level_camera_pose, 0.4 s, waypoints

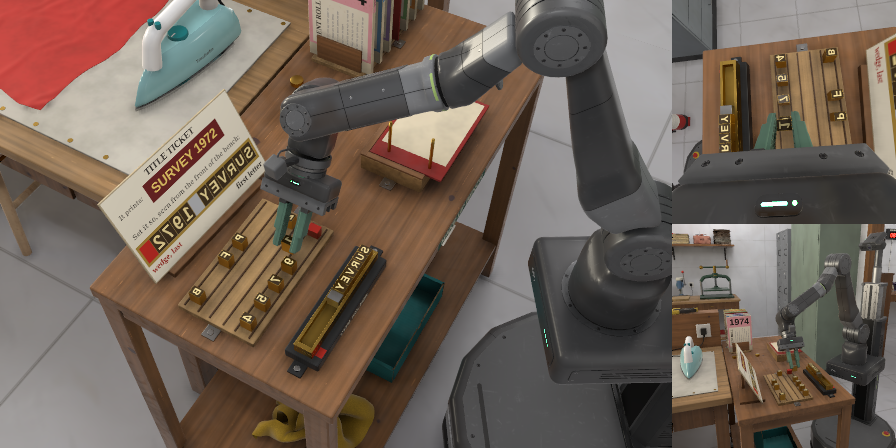R -83 1037 743, -24 85 -47, -87 3 50, 20. Base. Camera 1124, -1 80 60, 100 1 0
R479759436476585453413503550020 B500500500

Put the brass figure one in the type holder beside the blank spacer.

R490759416479585451413507549012
